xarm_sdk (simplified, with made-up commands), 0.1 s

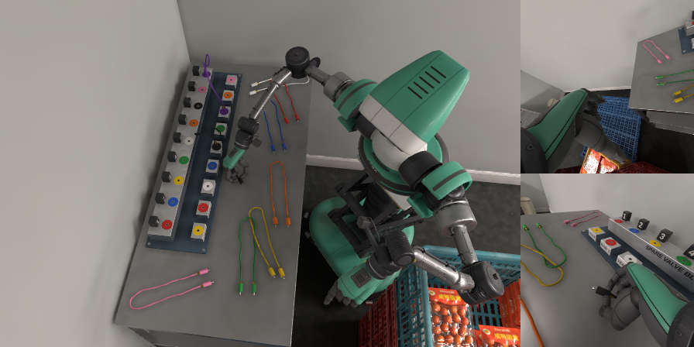R 529 -282 26, 1 47 -88, 100 -2 0, 2, tips 18 35 106, 18 58 108, 6 45 63, -10 42 56, -22 41 51. L 519 310 316, 0 0 -100, -100 0 0, 72, tips 15 12 123, 16 -105 124, 6 -43 74, -10 -40 66, -22 -39 60. Base. Camera 846 467 1412, -25 -45 -86, -86 51 -2
right.set_servo_cartesian([529.0, -281.8, 25.7, -180.0, -28.0, 88.9])
right.set_gripper_position(17)
right.move_thumb(17.7, 34.6, 105.8)
right.move_index(18.3, 57.9, 107.8)
right.move_middle(6.3, 45.1, 62.8)
right.move_ring(-9.8, 42.0, 56.2)
right.move_little(-22.0, 41.5, 51.0)
left.set_servo_cartesian([519.1, 309.8, 316.2, 179.9, 0.0, -90.0])
left.set_gripper_position(635)
left.move_thumb(15.2, 12.3, 123.0)
left.move_index(15.6, -105.5, 123.8)
left.move_middle(6.1, -43.4, 74.1)
left.move_ring(-10.2, -40.2, 66.4)
left.move_little(-21.6, -39.0, 59.9)
base.move(0.0, 0.0, 0.0)

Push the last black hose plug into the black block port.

right.set_servo_cartesian([518.4, -295.6, 50.0, -179.9, -26.2, 88.9])
right.set_gripper_position(0)
right.move_thumb(18.9, 47.8, 98.4)
right.move_index(21.3, 44.9, 99.8)
right.move_middle(6.4, 45.2, 62.6)
right.move_ring(-9.8, 42.2, 55.8)
right.move_little(-21.7, 41.7, 51.2)
left.set_servo_cartesian([519.0, 309.9, 316.2, 179.9, 0.0, -90.0])
left.move_thumb(15.1, 12.0, 123.1)
left.move_index(15.8, -105.7, 124.2)
left.move_middle(6.1, -43.4, 74.0)
left.move_ring(-10.4, -40.3, 67.0)
left.move_little(-21.3, -39.1, 59.8)
base.move(0.0, 0.1, 0.0)
